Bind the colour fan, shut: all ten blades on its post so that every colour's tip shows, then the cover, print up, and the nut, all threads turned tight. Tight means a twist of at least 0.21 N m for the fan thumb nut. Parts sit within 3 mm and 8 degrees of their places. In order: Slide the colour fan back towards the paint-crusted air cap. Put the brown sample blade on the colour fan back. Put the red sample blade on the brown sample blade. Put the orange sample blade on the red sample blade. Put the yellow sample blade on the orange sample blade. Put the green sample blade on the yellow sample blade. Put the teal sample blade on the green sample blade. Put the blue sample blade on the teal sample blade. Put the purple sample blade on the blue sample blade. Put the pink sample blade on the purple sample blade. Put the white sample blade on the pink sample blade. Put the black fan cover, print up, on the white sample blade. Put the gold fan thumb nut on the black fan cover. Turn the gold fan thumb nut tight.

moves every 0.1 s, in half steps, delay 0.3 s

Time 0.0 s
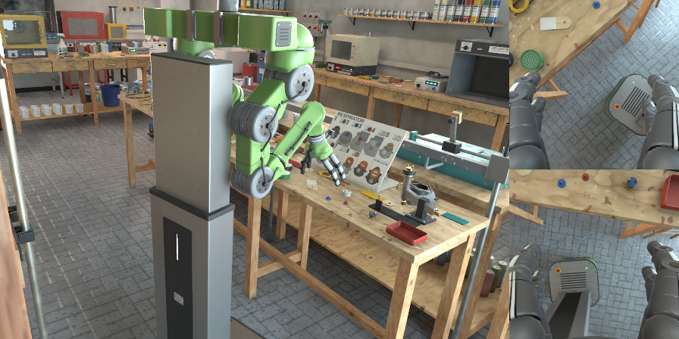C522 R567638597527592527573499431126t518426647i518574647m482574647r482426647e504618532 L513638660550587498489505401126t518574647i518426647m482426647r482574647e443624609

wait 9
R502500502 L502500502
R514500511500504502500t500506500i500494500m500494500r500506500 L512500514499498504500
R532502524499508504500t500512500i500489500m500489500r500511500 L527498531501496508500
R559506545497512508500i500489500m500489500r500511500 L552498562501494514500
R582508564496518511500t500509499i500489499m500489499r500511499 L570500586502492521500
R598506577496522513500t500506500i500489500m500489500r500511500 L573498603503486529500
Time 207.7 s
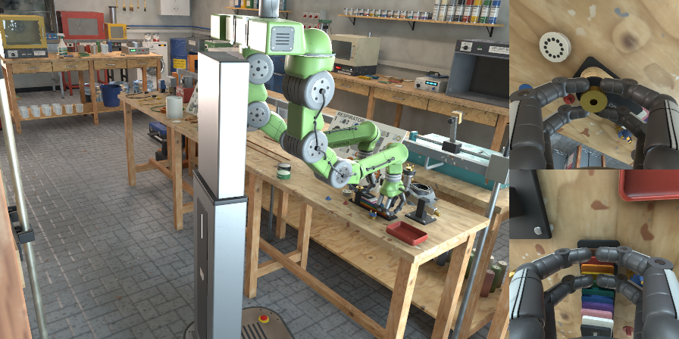C522 R641684618511599509418514444003t518490630i518509630m482509630r482491630e569624570 L617677650500600500595500468016t518517632i518484631m482484631r482516631e541621645

hold
hold
L498494500500450500500
L498490500500400500500
L498492500500378500500
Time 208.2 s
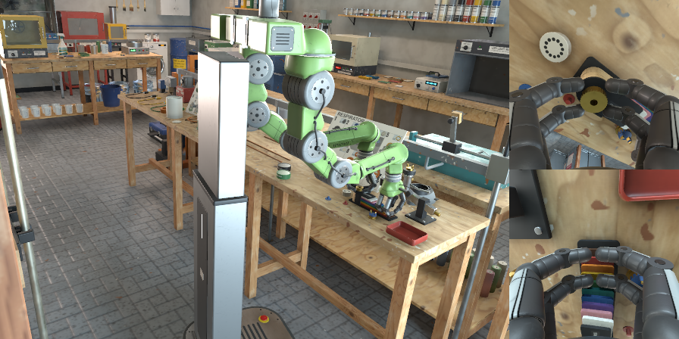C522 R641684618511599509418514444003t518490630i518509630m482510630r482491630e569624570 L617677650500600500595500468022t518519630i518481631m482481631r482519631e540621645

L498498498500378500500
Rm500503503 L498500498500378500500
L500498500500378500500
L498498500500378500500
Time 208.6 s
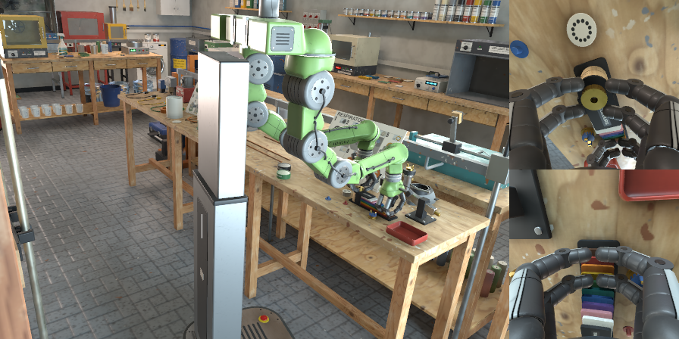C522 R641684618511599509418514444003t518490630i518509630m482510630r482491630e569624570 L617676650500600500589500546022t518519630i518481631m482481631r482519631e540618645

L498498500500378500500
L498500500500378500500
L500500500500380500500
L500500500500378500500
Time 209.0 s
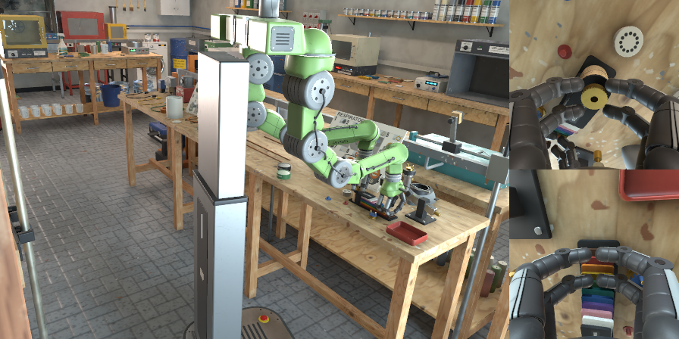C522 R641684618511599509418514444003t518490630i518509630m482510631r482491630e569624570 L617676650500600500519500598022t518519630i518481631m482481631r482519631e540615645

L498498500500378500500
L498498500498378500500e502492500
L498498500498378500500
L498498500500378500500
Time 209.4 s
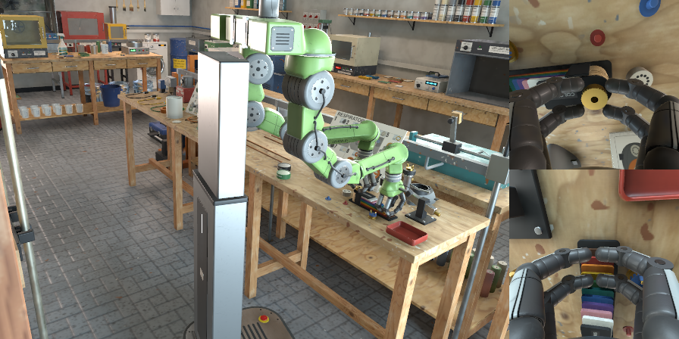C522 R641684618511599509418514444003t518490630i518509630m482509631r482491630e569624570 L617676650500600500436500577022t518519630i518481631m482481631r482519631e540612645

L498500500500378500500
L498500500500380500500
L498500500500378500500
L498498500500378500500
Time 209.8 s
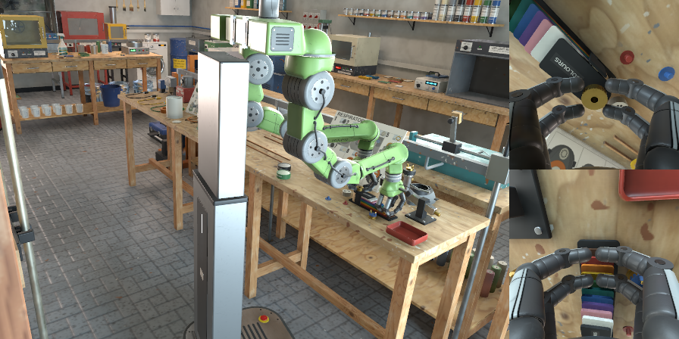C522 R641684618511599509418514444003t518490630i518509630m482509631r482491630e569624570 L617676650500600500400500497022t518519630i518481631m482481631r482519631e540609645

L498498500500380500500
Rm500504503 L500498500500378500500
L500500498500378500500e504488501
L498498500500378500500
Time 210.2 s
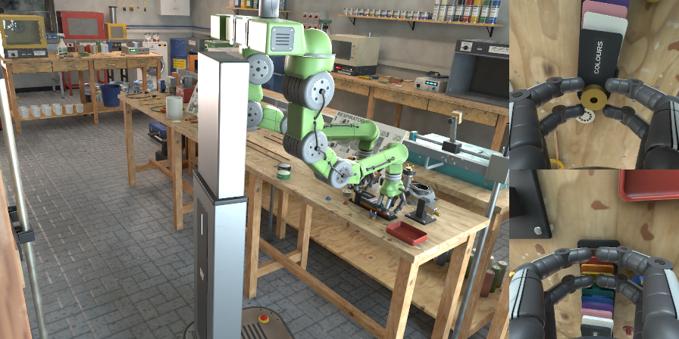C522 R641684618511599509418514444003t518490630i518509630m482509631r482491630e569624570 L617676650500600500439500421022t518519630i518481631m482481631r482519631e540606645

L498498500500378500500t500496500i500503500m500503500r500497500
L498504500500378500500t500497500i500503499m500503499r500497499
L498506500500386500500t500497499i500504498m500504498r500496498
L498504500500428500500t500496500i500504500m500504500r500496500
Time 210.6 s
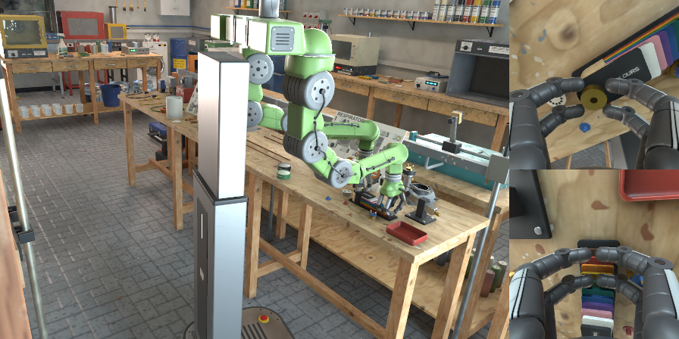C522 R641684618511599509418514444003t518490630i518509630m482510631r482491630e569624570 L617676650500600500524500403021t518519630i518481631m482481631r482519631e541602645

Li500504501m500504501r500496501
Li500504501m500504501r500496501
L500500500500500500500t500497500i500504500m500504500r500496500
Lt500500499i500502499m500502499r500497499
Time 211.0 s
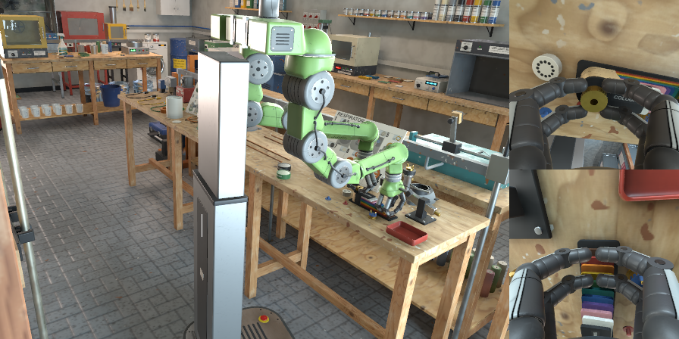C522 R641684618511599509418514444003t518490630i518509630m482510631r482491630e569624570 L617677650500600499571500430012t518514630i518486630m482486630r482514630e541600645

Lt500499499i500504498m500503498r500496498
L498498500i500503498
Lt500498500i500504498m500504499r500495498
Lm500503499r500496498
L498498498500508498500i500504498m500503499r500496498
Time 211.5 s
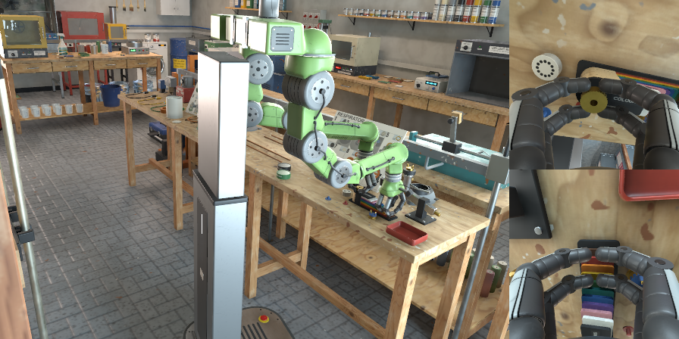C522 R641684618511599509418514444003t518490630i518509630m482510631r482491630e569624570 L617677650500600499571500430006t518512629i518489630m482490629r482511630e541600645

Re500498500 L498498498500550498500t500498499m500503499r500496498e498514500
L498498500500594500500i500505498
L498500500502618500500t500499500i500503499r500498499
L500500500500622500500m500501500
L498498498500622500500i500501500m500500501r500499500
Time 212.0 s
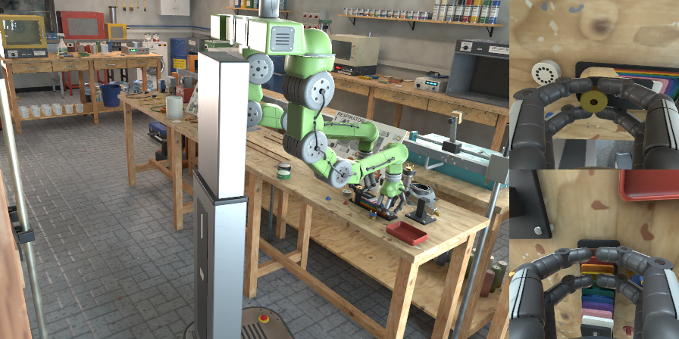C522 R641684618511599509418514444003t518490630i518509630m482510631r482491630e569624570 L617677650500600500543500410003t518510629i518491629m482492629r482508629e541603645

R496504499 L498498498500622500500m500499500r500500501
L500500500500622500500m500499500
L500500500500622500500i500501500m500499500r500501500
Re500498500 L498500498500622500500t500500501i500500501e500522500
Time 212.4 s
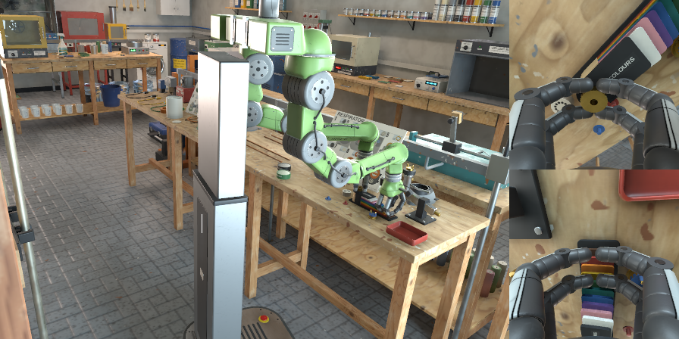C522 R641684618511599509418514444003t518490630i518509630m482510631r482491630e569624570 L617677650500600500456500410003t519509630i518491630m482492630r482508630e540605645

L498500498500622500500m500499501
L498500500500622500500t500501501
L498500500500622500500
L498500498500622500500i500500499
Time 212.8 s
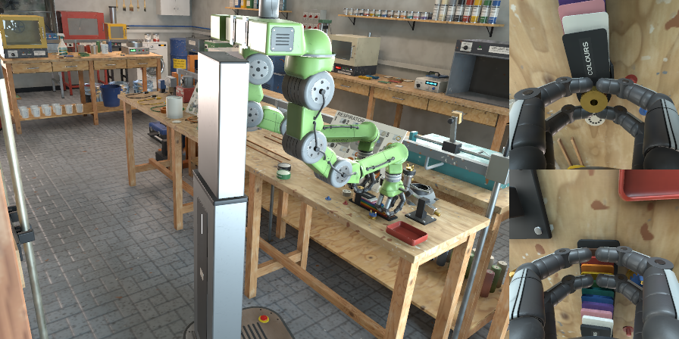C522 R641684618511599509418514444003t518490630i518509630m482510631r482491630e569623570 L617677650500600500403500478003t519509630i518490631m482492630r482509630e540609645

L498500498500622500500
L498500500500624500500
L498500500500622500500m500499500
L498500500500620500500
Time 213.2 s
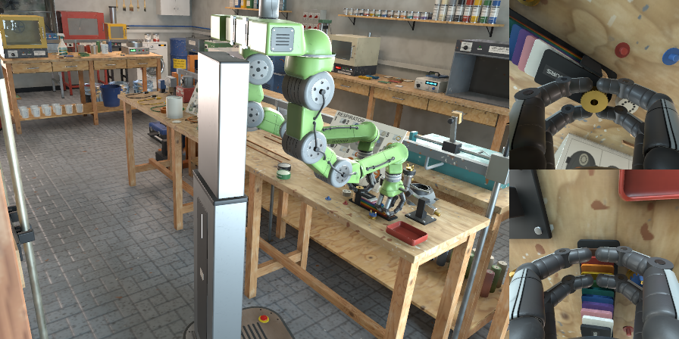C522 R641684618511599509418514444003t518490630i518509630m482510631r482491630e569623570 L617677650500600500422500562004t519510630i518490630m482491630r482510630e540612645

L498500500500622500500
L498500500500622500500
L498500500500622498500r500500501
L498500500500622498500
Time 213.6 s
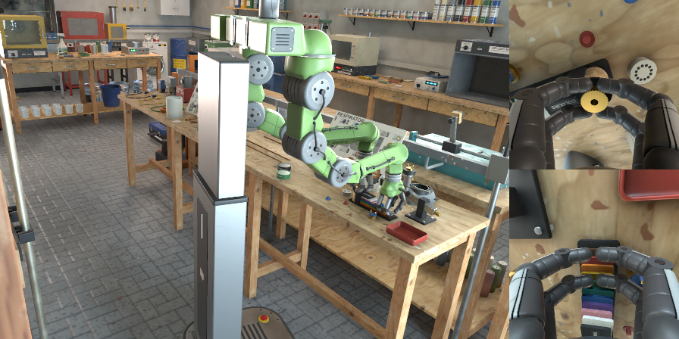C522 R641684618511599509418514444003t518490630i518509630m482510631r482491630e569623570 L617677650500600499500501600004t519510630i518490630m482491630r482510630e540615645

Rm500503502 L498498500502622500500
L498498500502622500500
L500500500500622500500
L500500500500622500500
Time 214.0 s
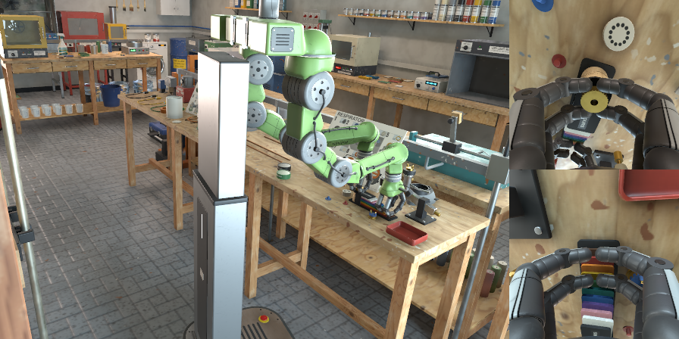C522 R641684618511599509418514444003t518490630i518509630m482510631r482491630e569623570 L617677650500600500578500562004t519510630i518490630m482491630r482510631e540617645

L498498500500614500500
Rm500503503 L498498500500572500500t500502500i500498500m500497501r500502500
L498500500500528498500t500506501i500494501m500493501r500506500
Lt500508500i500492500m500491501r500508500
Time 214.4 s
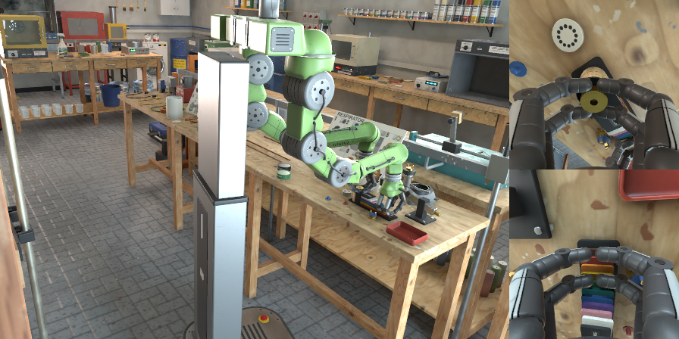C522 R641684618511599509418514444003t518490630i518509630m482510630r482491630e569623570 L617677650500600500598500480004t519510631i518490630m482491630r482510631e540619645

Lt500507500i500493500m500492500r500507500
Lm500495500
Lm500498500
hold
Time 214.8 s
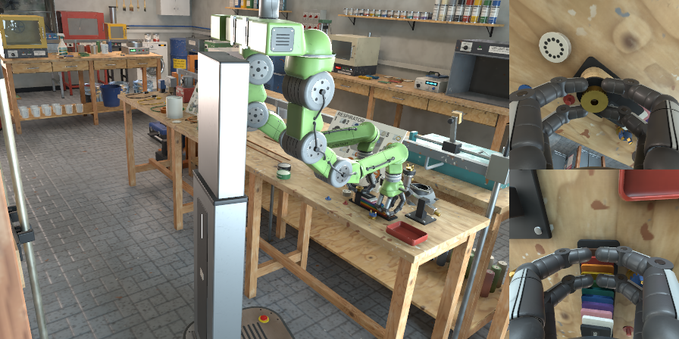C522 R640684618511599509418514444003t518490630i518509630m482509631r482491630e569623570 L617677650500600500595500468018t519518631i518483630m482483631r482517631e540620645

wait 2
L500494500500450500500e506498501
L500490500498400500500
L498492498498380500500
L498496500500378502500
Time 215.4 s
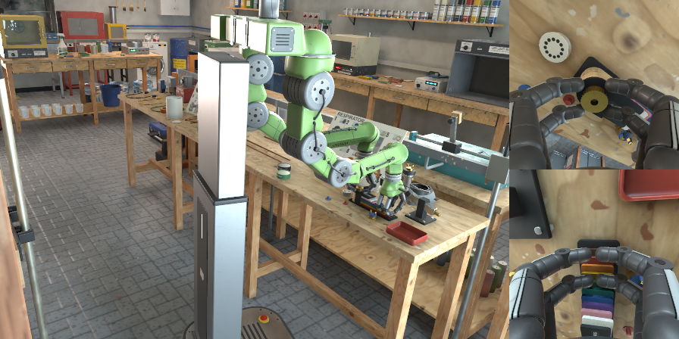C522 R641684618511599509418514444003t518490630i518509630m482509631r482491630e569623570 L617677650500600500596500472022t519519631i518481630m482481631r482519631e540620645

L498500500500378502500
Rm500504502 L498500500500378500500
L498498500500378500500
L498498500500378500500
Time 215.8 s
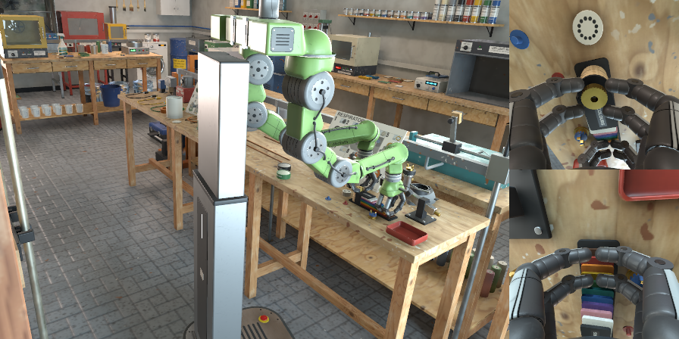C522 R640684618511599509418514444003t518490630i518509630m482509631r482491630e569623570 L617676650500600500583500556022t519519631i518481630m482481631r482519631e540617645

L498500500500378500500
L498500500500380500500e504490501
Rm500503503 L498498500500378500500
L498498500500378500500
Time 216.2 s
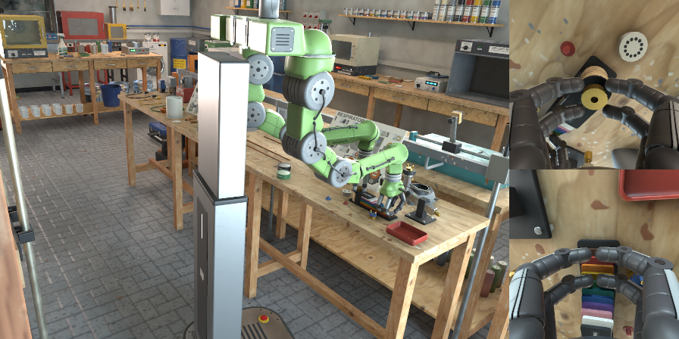C522 R641684618511599509418514444003t518490630i518509630m482510630r482491630e569623570 L617676650500600500508500600022t519519631i518481630m482481631r482519631e540614645

L498498500500378500500
L500498500500378500500
L500500500500378500500
L498500500500378500500e502490500
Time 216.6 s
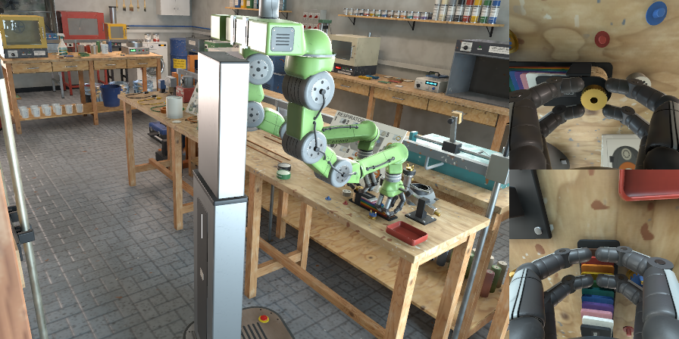C522 R641684618511599509418514444003t518490630i518509630m482510630r482491630e569623570 L617676650500600500427500569022t519519631i518481630m482481631r482519631e540611645

L498500498500380500500
L498498500500380500500
L498498500500378500500
L498498500500378498500
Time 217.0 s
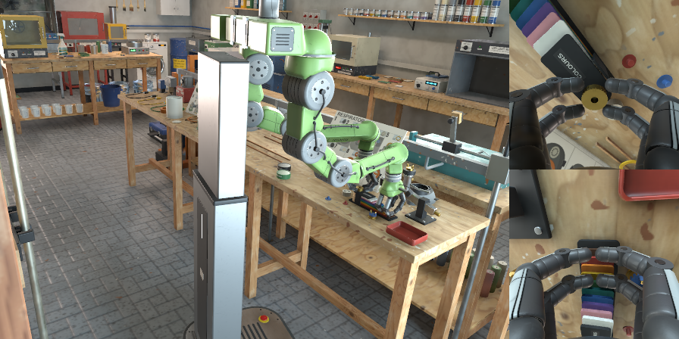C522 R641684618511599509418514444003t518490630i518509630m482510631r482491630e569623570 L617676650500600500401500486022t519519631i518481630m482481631r482519631e540608645

L498498500500378498500
L498498500500378500500
L498500500500378500500e504488501
L498500500500378500500t500496500i500503500m500503500r500497500
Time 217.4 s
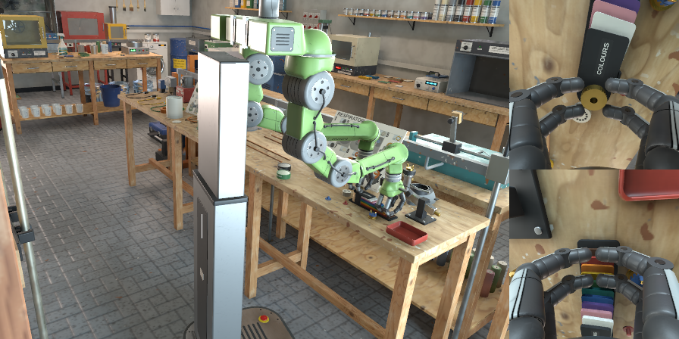C522 R641684618511599509418514444003t518490630i518509630m482510631r482491630e569623570 L617676650500600500449500414022t519519631i518481630m482481631r482519631e540605645

L498504500500380500500t500497499i500502499m500502499r500497499
L500506500500388500500t500496498i500504498m500504498r500496498
L500504500500428500500t500496500i500504500m500504500r500496500
L498500500500472500500i500504501m500504501r500496501
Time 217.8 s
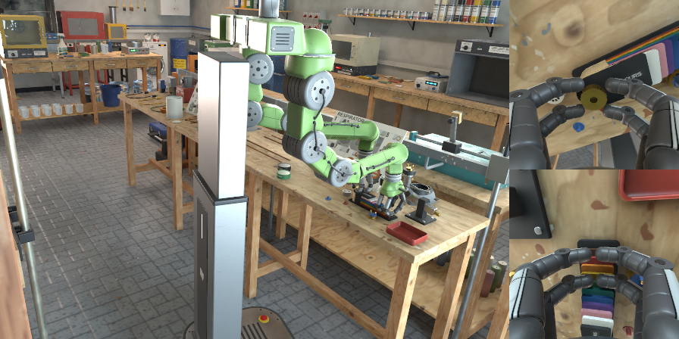C522 R641684618511599509418514444003t518490630i518509630m482510631r482491630e569623570 L617676650500600500535500406019t519517631i518482630m482482631r482518631e541602645

Li500503501m500503501r500496501
Lt500497500i500504500m500504500
Lt500499499i500503499m500503499r500497498
Li500503498m500503498r500497498
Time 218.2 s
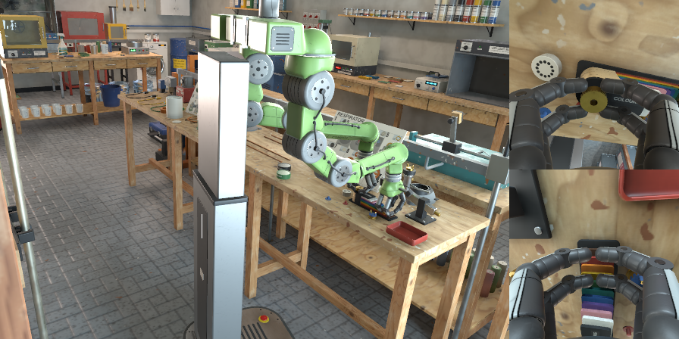C522 R641684618511599509418514444003t518490630i518509630m482510631r482491630e569623570 L617677650500600500572500430011t519513630i518486630m482486630r482513631e541600645

Lt500499499i500503499m500503499r500496498
L500498500500508498500i500503499r500497499
L500498500500550498500m500501500
Re500498500 L498498500500594500500e500518500
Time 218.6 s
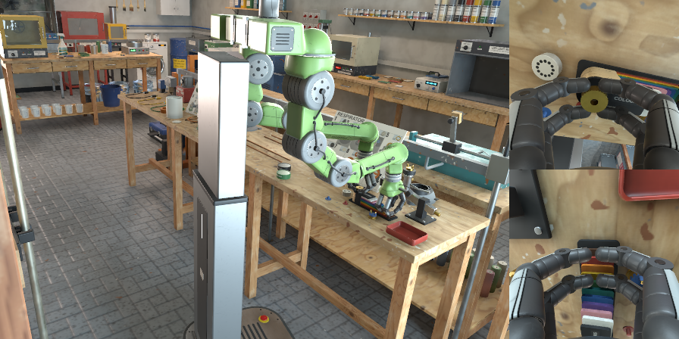C522 R641684618511599509418514444003t518490630i518509630m482510631r482491630e569623570 L617677650500600500571500430008t519512630i518488630m482490629r482511630e541600645

L498500500500616500500t500499500i500503499m500501500r500498500
L498500500500622500500
L498500500500624500500t500499500i500503499m500502500
L498500498500622500500t500498500i500503499r500498499
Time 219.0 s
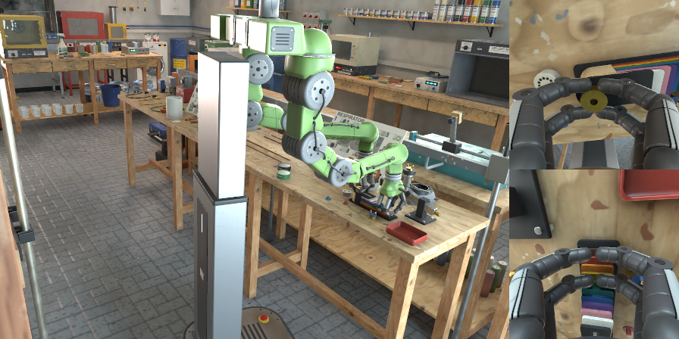C522 R640684618511599509418514444003t518490630i518509630m482509631r482491630e569623570 L617677650500600500523500403005t519511629i518490630m482491629r482509629e541603645

L498500500500622500500t500499500
L498500500500622500500i500502500m500501500r500499500
L498500500500622500500i500501500m500499500
L498500498500622500500r500501500
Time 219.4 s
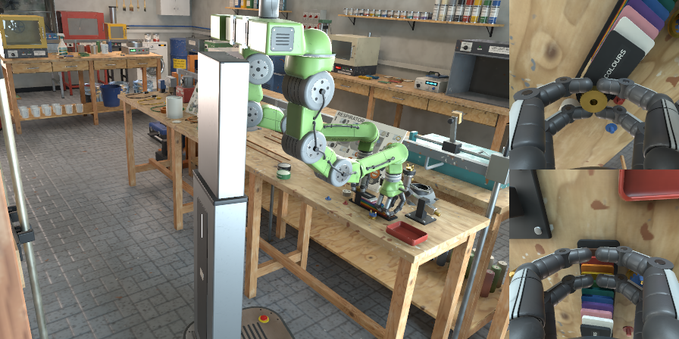C522 R640684618511599509418514444003t518490630i518509630m482509631r482491630e569623570 L617677650500600500437500422003t519509630i518490630m482492630r482508630e540606645

Re500498500 L498500498500620500500e500522500
L500500498500622500500t500500501
L500500498500624500500i500501500m500499501
L498500498500622500500i500499500
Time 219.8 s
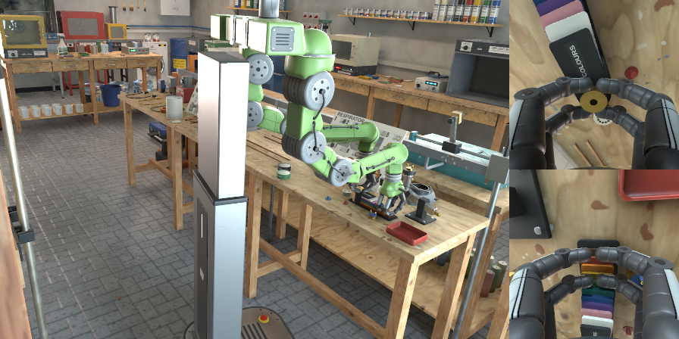C522 R641684618511599509418514444003t518490630i518509630m482509631r482491630e569622570 L617677650500600500400500500003t519510630i518490630m482491629r482509630e540610645

L498500500500620500500
L498500500500622500500
L498500498500622500500i500501500m500500501r500499501
L498500498500622500500
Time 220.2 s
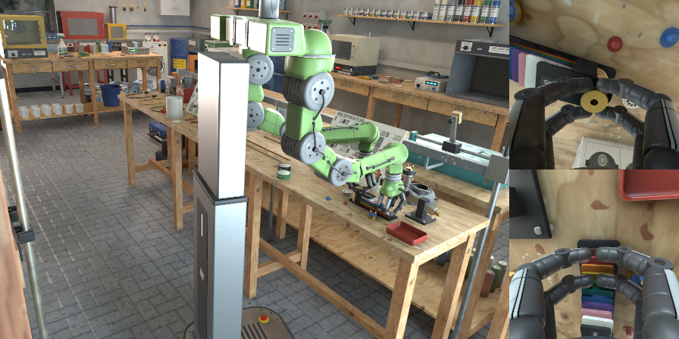C522 R641684618511599509418514444003t518490630i518509630m482509630r482491630e569622570 L617677650500600500438500578004t519510630i518490630m482491630r482510630e540613645

L498500500500622500500
L498500500500622500500
L498500500500622498500
L498500500500622498500
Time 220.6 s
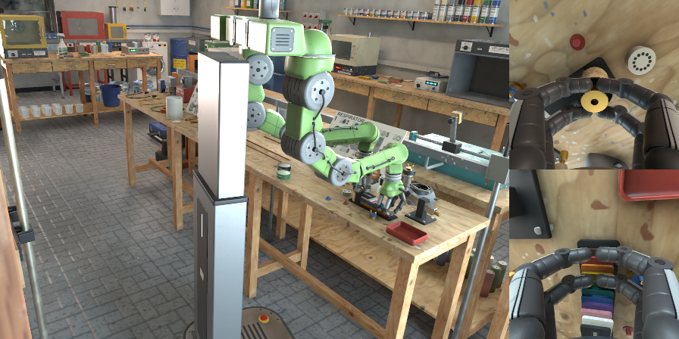C522 R640684618511599509418514444003t518490630i518509630m482509630r482491630e569622570 L617677650500600500522500597003t519510631i518490630m482491630r482510631e540615645

L498500500500620500500
Rm500504503 L498500500500622500500
L498500500500622500500
L498500500500614498500
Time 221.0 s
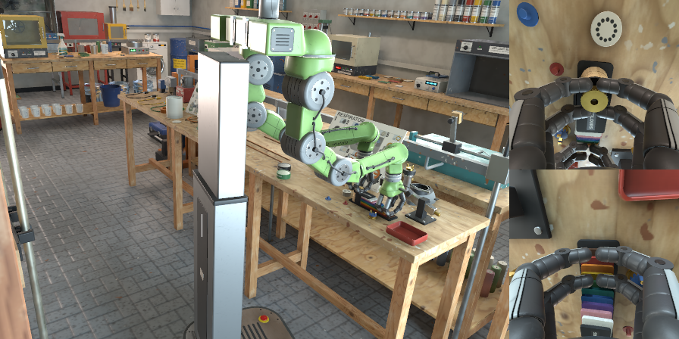C522 R640684618511599509418514444003t518490630i518509630m482509630r482491630e569622570 L617677650500600500590500543003t519510631i518490630m482491630r482509631e540618645

L500500500500572498500t500502500i500498500m500497500r500502500
L500500500500526500500t500506500i500494500m500493500r500506499
Lt500509500i500491500m500490500r500509500
L498500500t500508500i500492500m500491500r500508500
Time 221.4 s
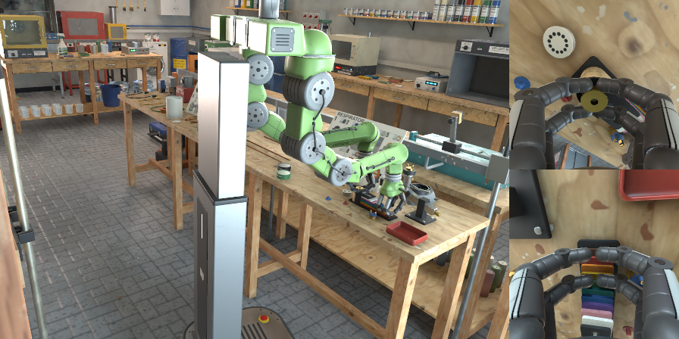C522 R640684618511599509418514444003t518490630i518509630m482510631r482491630e569622570 L617677650500600499595500470004t519510631i518490630m482491630r482510631e540620645

hold
Lm500498500
hold
hold
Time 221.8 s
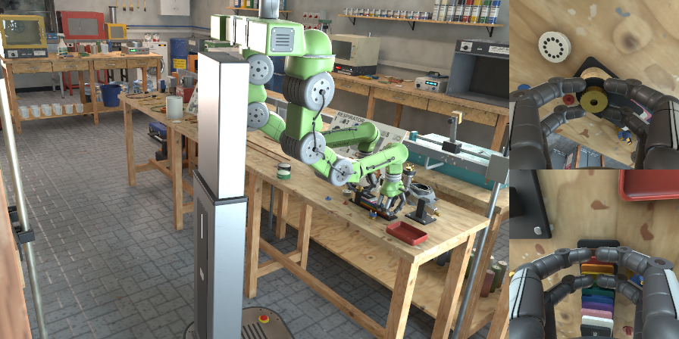C522 R641684618511599509418514444003t518490630i518509630m482510631r482491630e569622570 L617677650500600499595500469021t519519631i518482630m482481630r482518631e540620645

hold
L498494500500452500500
R496506499 L498490500500402500500
L498492500500380500500
Rm500504504 L498498500500378500500e502492500
L500500500500376500500
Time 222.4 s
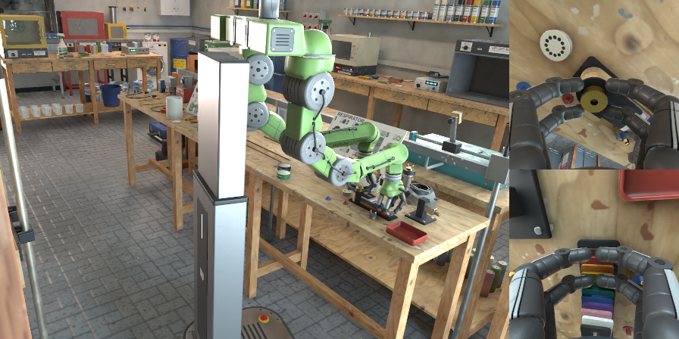C522 R641684618511599509418514444003t518490630i518509630m482510630r482491630e569622570 L617677650500600499600500492023t519520631i518481630m482481630r482519631e540619645

L500498498500378500500
L498498500500378502500
L498500500500380502500
Rm500505504 L500500500500378500500
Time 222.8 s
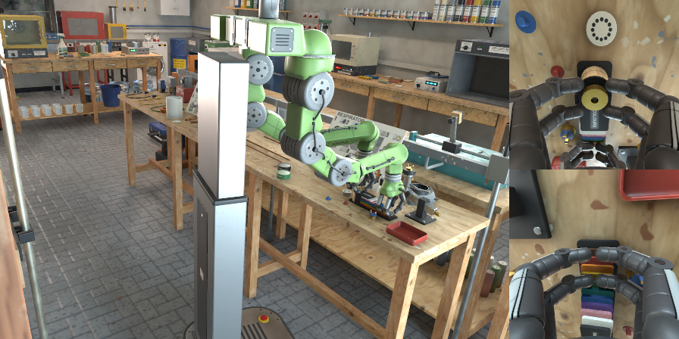C522 R640684618511599509418514444003t518490630i518509630m482509630r482491630e569622570 L617676650501600500568500573023t519520631i518481630m482481630r482519631e540616645

L500498500500378500500
L498498500500378500500
L498500500500378500500e502492500
L498500500500378500500
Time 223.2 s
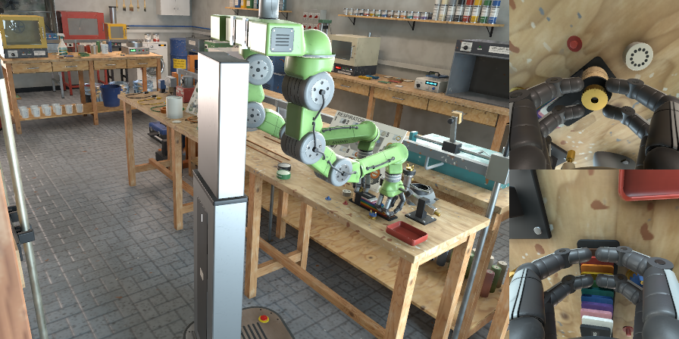C522 R640684618511599509418514444003t518490630i518509630m482509630r482491630e569622570 L617676650500600500486500599023t519520631i518481630m482481630r482519631e540613645

L498498500500380500500
L500498500500380500500
L498500500500378500500
L498500500500378500500
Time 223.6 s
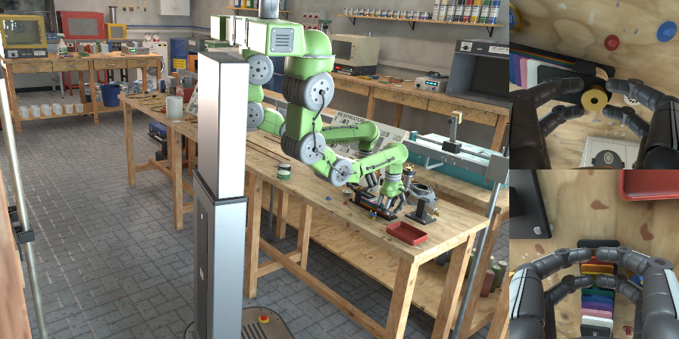C522 R640684618511599509418514444003t518490630i518509630m482509630r482491630e569622570 L617676650500600500414500551023t519520631i518481630m482481630r482519631e540611645

L498498500500378500500
L500498500500378500500
Re500500500 L500498500500378500500e502492500
Rm500506504 L500498500500378498500
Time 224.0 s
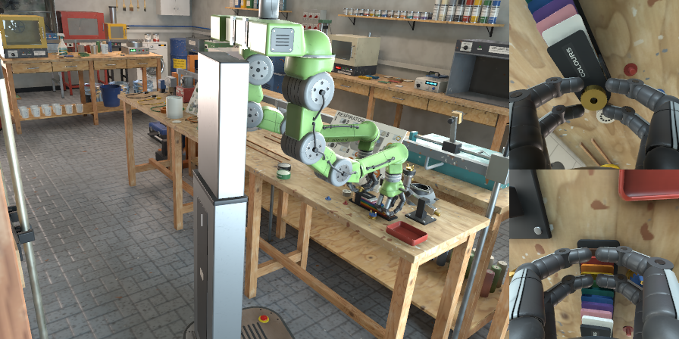C522 R640684618511599509418514444003t518490630i518509630m482509630r482491630e569622570 L617676650500600500406500465023t519520631i518481630m482481630r482519631e540607645

L498498500500378498500
L498500500500378500500
Rm500505504 L498500500500378500500t500496500i500503500m500502500r500497500
L498504500500380500500t500497499i500502499m500502499r500497499
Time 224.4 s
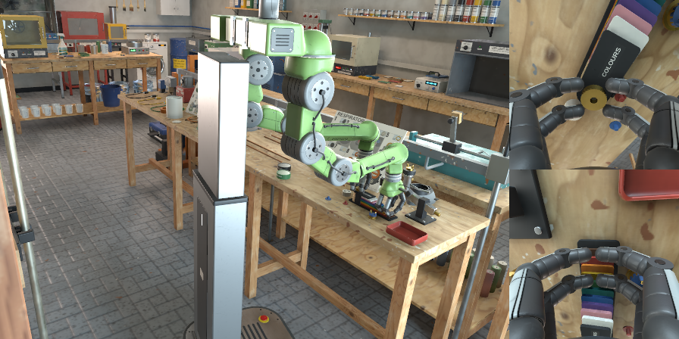C522 R641684618511599509418514444003t518490630i518509630m482510631r482491630e569622570 L617676650500600500469500405023t519520631i518481630m482481630r482519631e540604645

L498506500500386500500t500495498i500506497m500506497r500493497
L498504500500428500500t500496500i500504500m500504500r500496500
L498500500500474500500i500504501m500504501r500496501
L498500500500496500500t500498501i500503502m500503502r500497501
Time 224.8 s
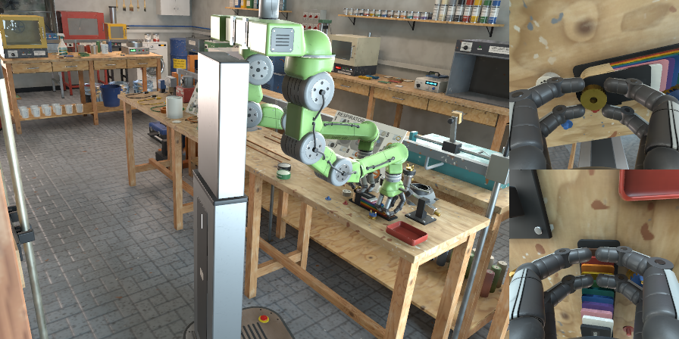C522 R641684618511599509418514444003t518490630i518509630m482510631r482491630e569622570 L617677650500600500555500416018t519517630i518483630m482482630r482517630e541601645

Lt500497501i500504501m500504501r500497501
Lt500499500i500501500m500501500r500499500
Lt500499498i500505497m500504497r500495497
Lt500496496i500509494m500508495r500491494
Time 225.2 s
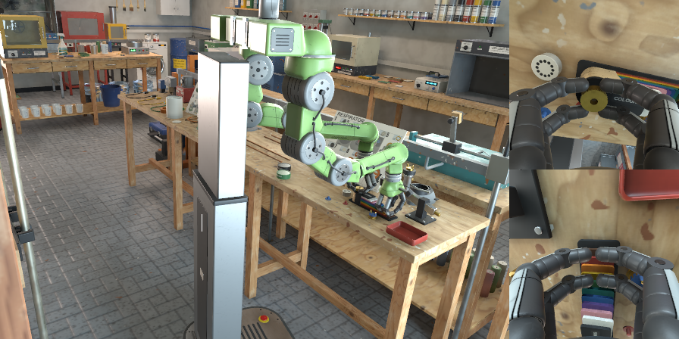C522 R641684618511599509418514444003t518490630i518509630m482510631r482491630e569622570 L617677650500600500572500430010t519513630i518487631m482487630r482512630e541601645

L500500500500508500500t500495496i500511493m500509494r500489493
L500498498500550500500t500494497i500511494m500509496r500491495
L500496498500594500500i500509496m500506498r500493498
L500496498500618498500t500497500i500506499m500504499r500495499
